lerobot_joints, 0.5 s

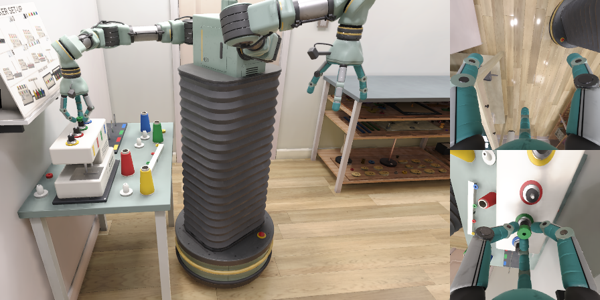R joints 89 22 -91 68 124 -107 133, 611 -143 256, 0 0 -100, 60 -80 0, 24, tips 0 -20 147, 17 11 145, -19 9 146. L joints 106 24 65 110 24 127 85, 164 587 440, 0 0 -100, 0 -100 0, 142, tips 0 82 147, 71 -41 147, -71 -41 147. Torso joints 403. Base. Camera 956 997 698, -61 -65 -46, -74 67 3
{"right_j1.pos": 89.4, "right_j2.pos": 21.7, "right_j3.pos": -91.3, "right_j4.pos": 67.6, "right_j5.pos": 123.8, "right_j6.pos": -106.7, "right_j7.pos": 133.2, "right_grip.pos": 17, "right_thumb_x.pos": 0.0, "right_thumb_y.pos": -19.8, "right_thumb_z.pos": 146.6, "right_index_x.pos": 16.6, "right_index_y.pos": 10.6, "right_index_z.pos": 145.4, "right_middle_x.pos": -19.0, "right_middle_y.pos": 9.0, "right_middle_z.pos": 146.3, "left_j1.pos": 106.4, "left_j2.pos": 24.0, "left_j3.pos": 64.6, "left_j4.pos": 110.1, "left_j5.pos": 24.0, "left_j6.pos": 127.2, "left_j7.pos": 85.3, "left_grip.pos": 100, "left_thumb_x.pos": 0.0, "left_thumb_y.pos": 82.0, "left_thumb_z.pos": 146.6, "left_index_x.pos": 71.1, "left_index_y.pos": -41.1, "left_index_z.pos": 146.5, "left_middle_x.pos": -71.1, "left_middle_y.pos": -41.0, "left_middle_z.pos": 146.5, "t1.pos": 403.3, "forward.pos": 0.0, "left.pos": 0.0, "turn_left.pos": 0.0}

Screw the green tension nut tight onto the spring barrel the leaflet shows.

{"right_j1.pos": 83.6, "right_j2.pos": 21.3, "right_j3.pos": -79.5, "right_j4.pos": 67.6, "right_j5.pos": 120.4, "right_j6.pos": -116.8, "right_j7.pos": 67.9, "right_grip.pos": 19, "right_thumb_x.pos": 0.0, "right_thumb_y.pos": -22.4, "right_thumb_z.pos": 146.6, "right_index_x.pos": 19.0, "right_index_y.pos": 11.0, "right_index_z.pos": 146.4, "right_middle_x.pos": -19.8, "right_middle_y.pos": 10.2, "right_middle_z.pos": 146.3, "left_j1.pos": 106.5, "left_j2.pos": 24.0, "left_j3.pos": 64.6, "left_j4.pos": 110.1, "left_j5.pos": 24.0, "left_j6.pos": 127.1, "left_j7.pos": 85.2, "left_grip.pos": 100, "left_thumb_x.pos": 0.0, "left_thumb_y.pos": 82.0, "left_thumb_z.pos": 146.6, "left_index_x.pos": 71.1, "left_index_y.pos": -41.1, "left_index_z.pos": 146.5, "left_middle_x.pos": -71.1, "left_middle_y.pos": -41.0, "left_middle_z.pos": 146.5, "t1.pos": 403.3, "forward.pos": -0.1, "left.pos": 0.2, "turn_left.pos": 0.0}
